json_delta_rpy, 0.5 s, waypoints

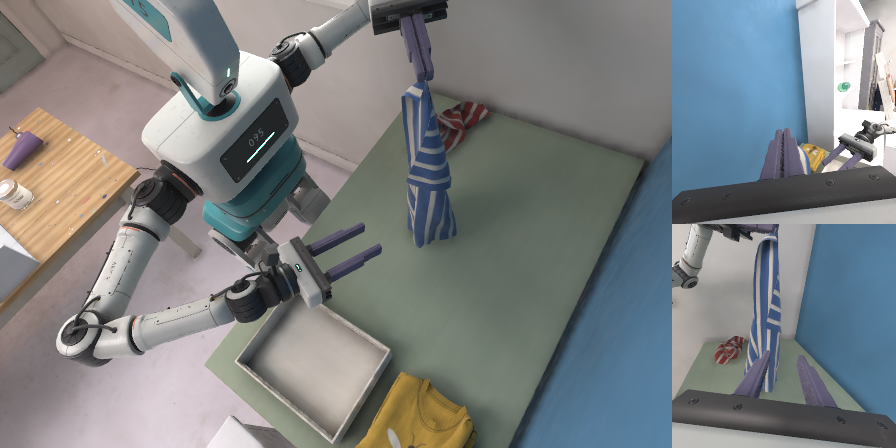R 491 -69 300, 38 90 -22, 92 -39 -1, 49. L 502 141 550, 65 -74 -17, -75 -66 0, 2. Base. Camera 770 -321 1004, -43 30 -85, 80 57 -20

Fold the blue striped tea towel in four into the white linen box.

{"right": {"position": {"x": -10.0, "y": -1.7, "z": -8.6}, "rotation": {"roll": -3.5, "pitch": 1.3, "yaw": -11.0}, "grip": 0.36}, "left": {"position": {"x": 7.4, "y": -10.7, "z": -28.5}, "rotation": {"roll": 0.0, "pitch": 0.0, "yaw": -0.1}, "grip": 0.01}, "base": {"forward": -0.2, "left": -0.1, "turn_left": 0.0}}
